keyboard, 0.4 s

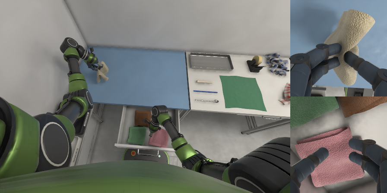R 63 948 203, 2 100 0, 44 -1 90, 30, tips 0 -24 145, 12 23 147, -12 23 147. L -345 723 596, 2 98 17, 100 0 -9, 1, tips 0 15 144, 12 -4 146, -12 -3 145. Base. Head 6 63. Camera 1692, 0 89 45, 100 0 0

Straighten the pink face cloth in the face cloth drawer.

R> a2 f14 s2 q9 j1 L> x1
